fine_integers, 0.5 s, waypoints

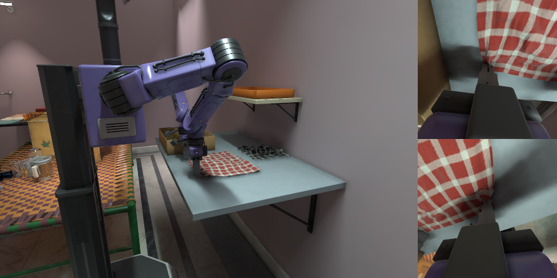R 325 -85 814, 1 0 -100, -30 -95 0, 0. L 340 119 814, 1 0 -100, -10 -100 0, 3. Base. Camera 57 -903 1191, 36 90 -26, 93 -37 -1
32479,-8513,81374,31016,-4837,99,0,33952,11853,81362,31374,-1569,102,255,0,0,0

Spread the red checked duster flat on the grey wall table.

32668,-8177,81262,31027,-4849,21,159,33914,11497,81252,31409,-1576,-36,1,1,0,-1
